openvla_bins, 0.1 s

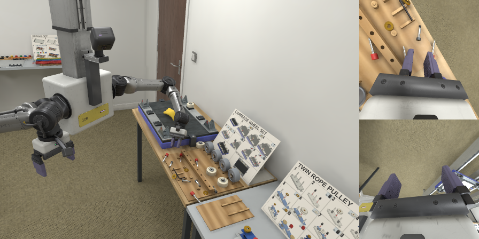R -406 143 821, -7 89 46, -50 37 -78, 94. L -25 157 1512, -22 96 -15, -95 -18 27, 27. Base. Camera 932, 7 -88 -46

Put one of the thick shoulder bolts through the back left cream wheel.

128 128 128 128 128 128 255 126 133 122 127 124 129 72 128 128 128
